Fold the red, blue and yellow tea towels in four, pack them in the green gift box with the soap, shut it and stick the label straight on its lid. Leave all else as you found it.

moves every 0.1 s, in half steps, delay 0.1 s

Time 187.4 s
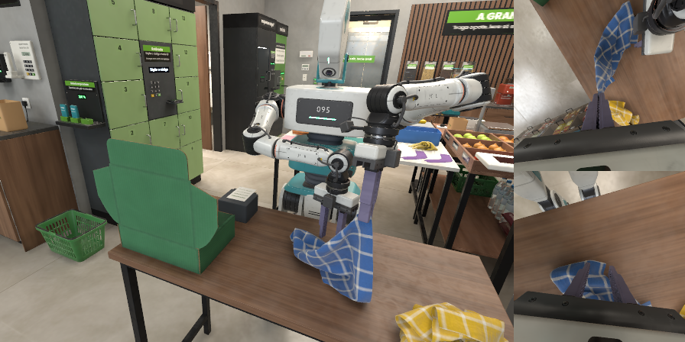C522 R561634437500600500569500428045e500563481 L563584387493599485568516571002e635515432

R495518497
hold
hold
R500500500
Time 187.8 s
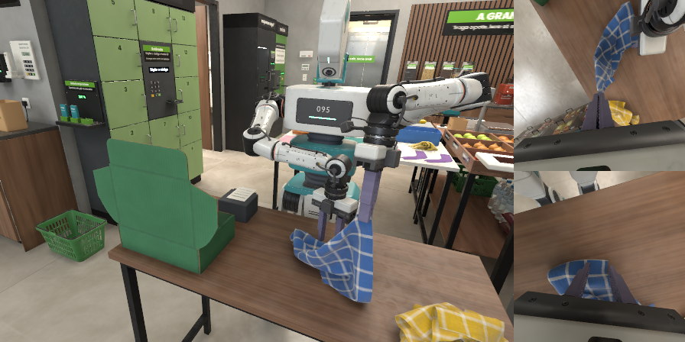C522 R560637437500600500569500428045e500564482 L563584387493599485568516571002e635515432

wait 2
R500502500
R500504500
R500506500
R500506500
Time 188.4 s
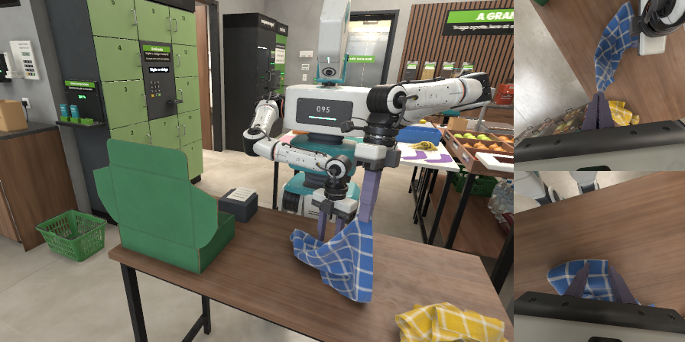C522 R560637437500600500569500428045e500565482 L563584387493599485568516571002e635515432

R500504500
R500504500
R500504500
R500504500
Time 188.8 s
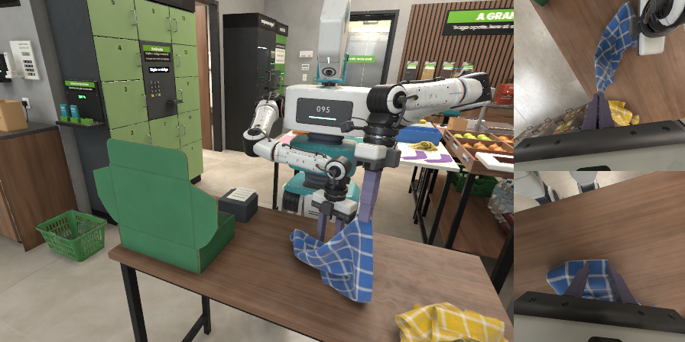C522 R560638437500600500569500428045e500565482 L563584387493599485568516571002e635515432

R500504500
R500504500
R500504500
R500504500500500500494
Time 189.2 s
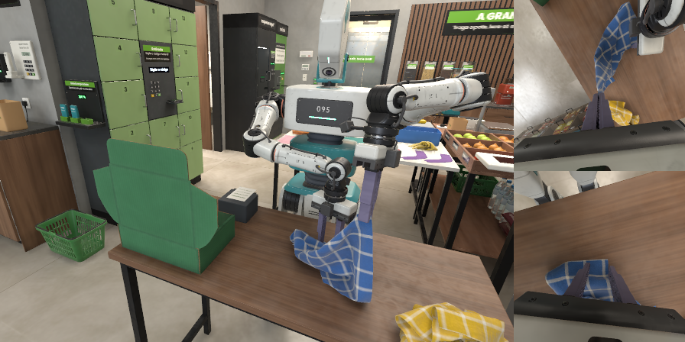C522 R560639437500600500569500428045e501565482 L563584387493599485568516571002e635515432

R500504500
hold
hold
hold
hold
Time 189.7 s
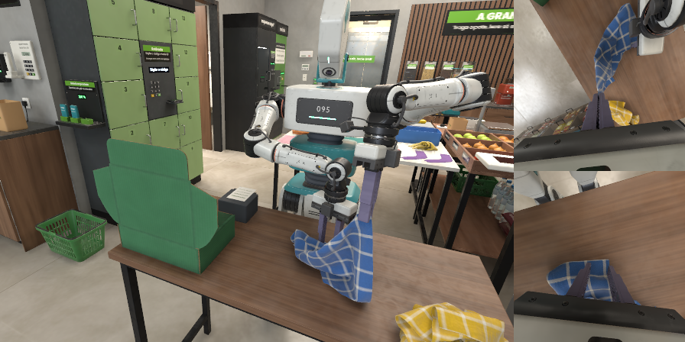C522 R560639437499600500569500428039e501565482 L563584388493599484568516571002e635515432

R500504500500500500493
hold
R498504501500500500494
R497504502
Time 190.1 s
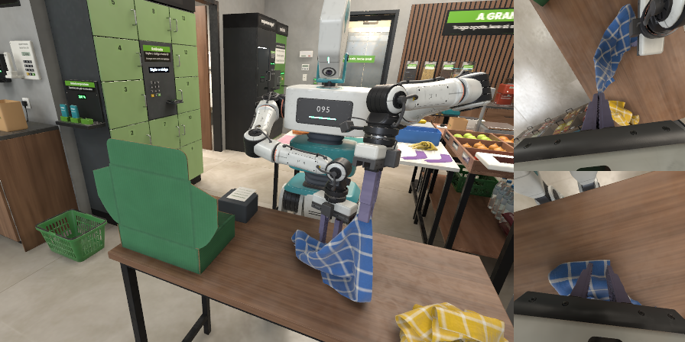C522 R560639437499600500569501428026e501565482 L563584388493599484568516571002e635515432

R495504504500500497493
R495506504
R495506504500500500494
R494506505
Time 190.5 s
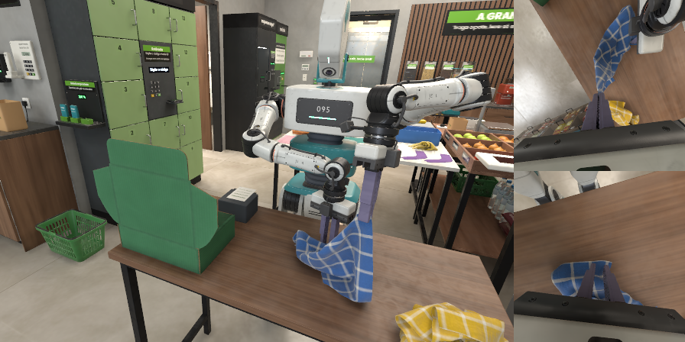C522 R560639437500600500570500428019e500566482 L563584388493599484568516571002e635515432

R495506504500500500495
R494508505
R495508504502500499495
R495508507
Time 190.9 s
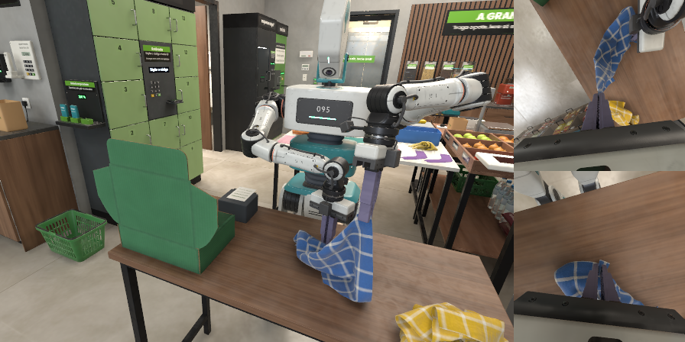C522 R559639438500600499570499428007e499566483 L563584388493599484568516571002e635515432

R495508507
R493508508
R492510506
hold
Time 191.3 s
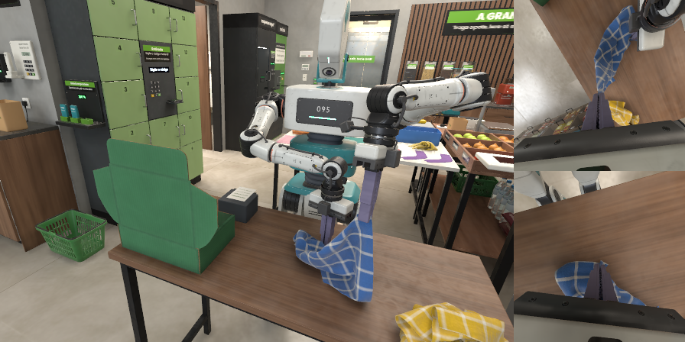C522 R559639439500600499570499428003e497566483 L563584388493599484568516571002e635515432

R495510504501502502500
hold
hold
R497508502
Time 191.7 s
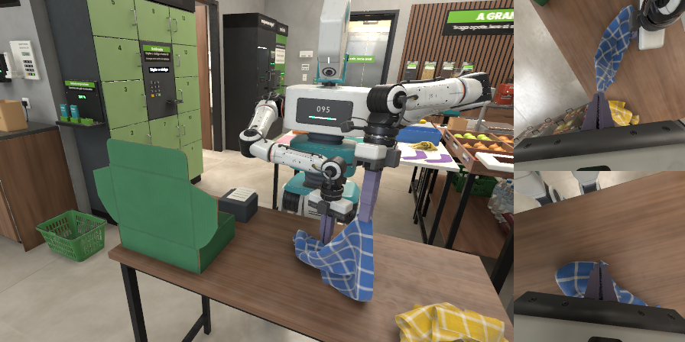C522 R558639439500600499569499428003e497566483 L563584388493599484568516571002e635515432

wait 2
R494492505503498500500 L501490502
R491476505503496500500 L502480506
R492464503 L502476509
R492462503501496502500 L503476508
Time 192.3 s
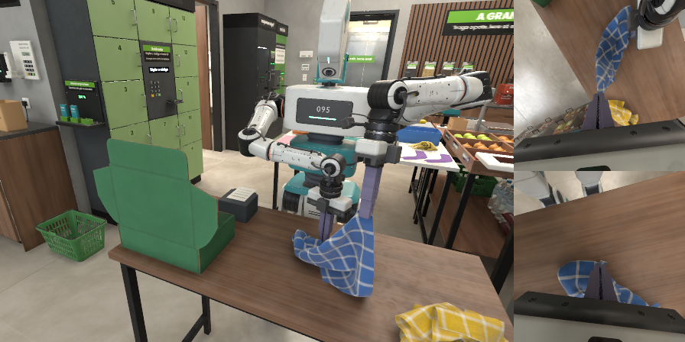C522 R557634440500600500571500429003e496564483 L564580389493599484568516571002e635514433

R492462503 L503478508
R492460503500494500500 L503480508
R485456504500484500500 L506482508500498500500
R477450503503472500500 L511484507500494500500
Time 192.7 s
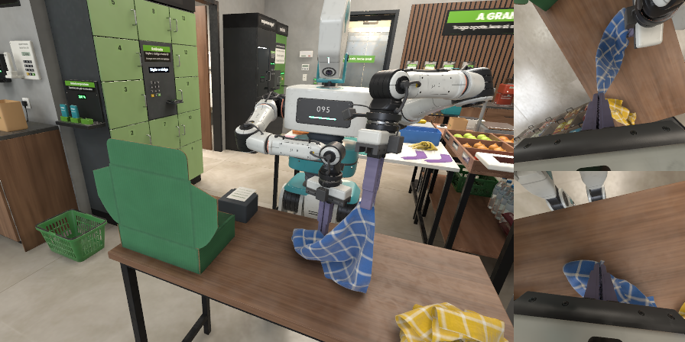C522 R555625440500600500576500434003e493560483 L565576390493599484568516572002e637512434

R474446503503468500500 L515484506502492499500
R475446504500468500500 L515486506503494500500
R472448504500468500500 L513486507501494502500
R474448503500468500500e480466503 L512486509502494499500
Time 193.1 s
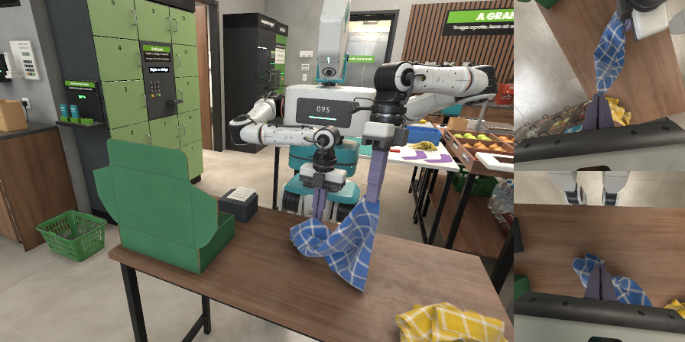C522 R549613441500600500589500455003e488554483 L568572392494599485564516575002e640511435

R474448505500468500500e477464506 L513486507502494499500
R475446504500468500500 L513486507503494500500
R474446503501468502500 L515486509503494500500
R472448504501468502500 L513486507501494502500
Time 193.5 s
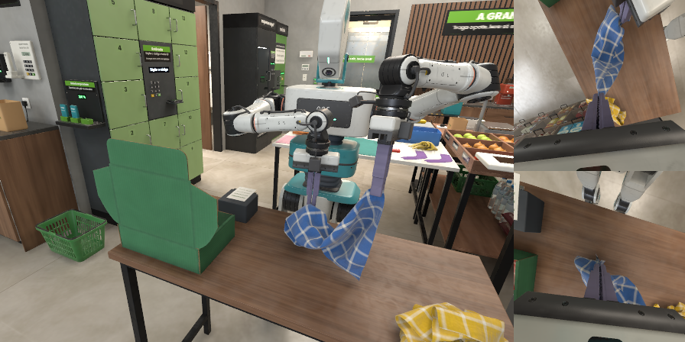C522 R544603442500600500597500475003e484548484 L570569393494599486561514578002e641510435

R472448504502468499500e482456509 L513486507500494500500
R474446503502468499500e481448512 L513486507502494499500e509488508
R474446503500468500500e486450511 L513486507503494500500
R474450503500468500500e484448515 L513486507503492500500
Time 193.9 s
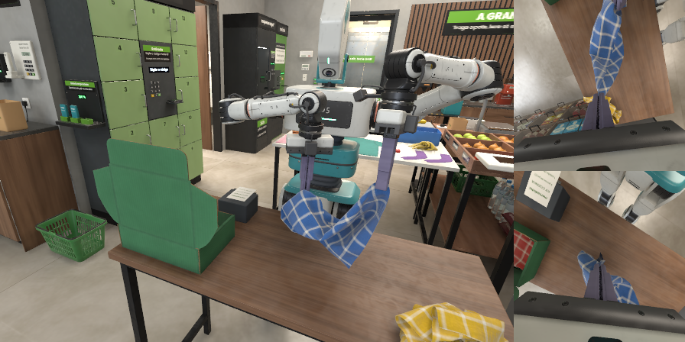C522 R538591442500600501600500500003e480539486 L573566395495599487557514581002e643508437

R468458502501468502500e482462516 L515488509
R464466500500468500500e481478515 L512488509500494500500
R462472500500468500500e480480516 L513490507502494499500
R462472500500468500500e479468522 L513492507503494500500
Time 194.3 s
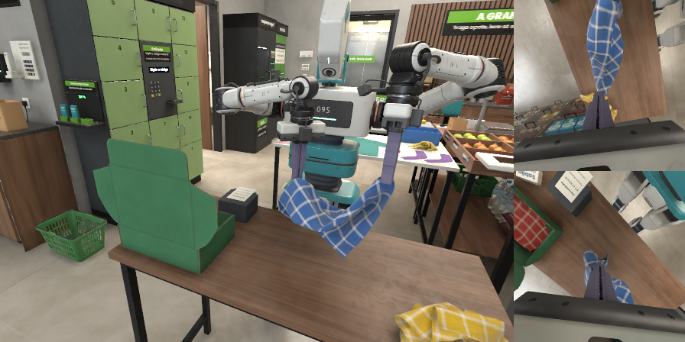C522 R531582443500600501597500525003e476531490 L576564397495599487553513584002e646507438

R462472500500468500500e482474519 L515492509
R460470498500468500500e485478517 L515490509502496499500
R460470498501468502500e486474518 L513488507502494499500
R460472501501468502500e486476518 L513490507503494500500
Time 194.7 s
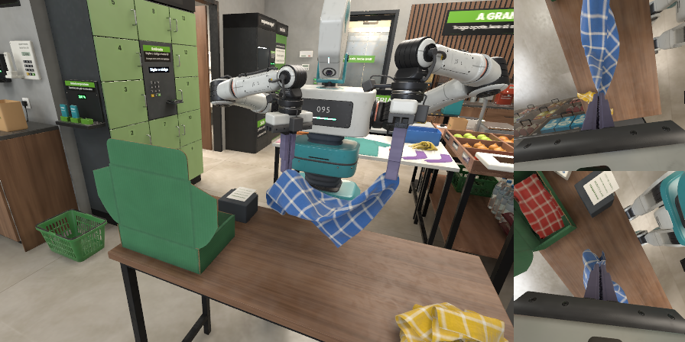C522 R522576442500600501588500548003e471525494 L580561399496599489550512586002e648506439

R462472500500468500500e485482520 L516492508503494500500
R463472498500468500500e486484518 L515492509500494500500
R462470500500468500500e489476519 L512490509500496500500
R462470500500468500500e489478519 L513490507502496499500
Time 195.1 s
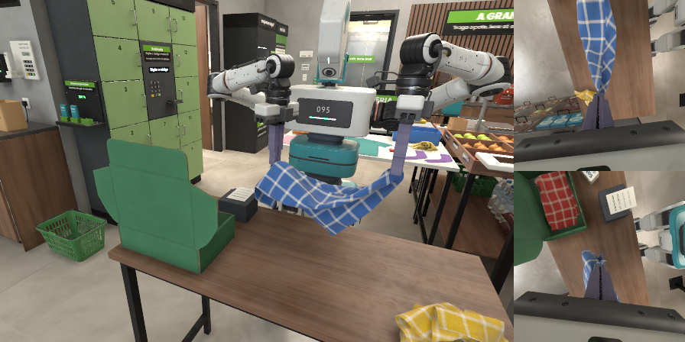C522 R514569442500600501573500568003e468521498 L583559400496599489546512588002e651506441

R462470500500468500500e492478519 L515490509503494500500
R460474498500468500500e493474521 L513492507503494500500
R467484500500474500500 L512494506
R471494502498482501500 L509498505502496499500
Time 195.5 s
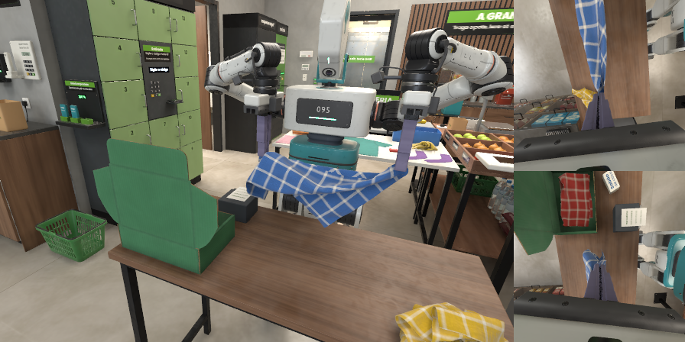C522 R505563442500600501555499583002e466515503 L586557402496599491543510590002e653506442

R474500503498484501500 L508500504
R474500503500484500500 L508500504502498499500
R474500503501486502500 L511500504502496499500
R475500504501488502500e493494511 L508500504
